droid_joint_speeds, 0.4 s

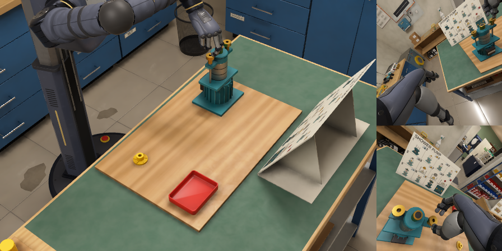R joints 118 20 -106 101 80 -92 110, 546 -77 266, 0 0 -100, 84 -55 0, 29, tips 15 25 124, 24 69 125, 6 69 125, -10 41 66, -21 39 60. L joints 82 87 -45 130 93 -88 34, 392 328 331, 0 0 -100, -99 17 0, 96, tips 15 12 123, 21 -106 124, 4 -106 125, -13 -107 122, -28 -104 102. Torso joints 726. Base. Camera 908 -1399 1261, -23 68 -70, 96 29 -3

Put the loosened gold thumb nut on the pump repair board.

[-0.02, 0.01, -0.01, 0.02, -0.02, 0.01, 0.02, 0.70, 0.000, 0.000, 0.000, 0.000, 0.000, 0.000, 0.000, 0.000, 0.000, 0.000, 0.000, 0.000, 0.000, 0.000, 0.000, 0.00, -0.01, 0.00, 0.00, 0.00, -0.01, 0.00, 0.00, 0.000, 0.000, 0.000, 0.000, 0.000, 0.000, 0.000, 0.000, 0.000, 0.000, 0.000, 0.000, 0.000, 0.000, 0.000, 0.000, 0.000, 0.000, 0.000]
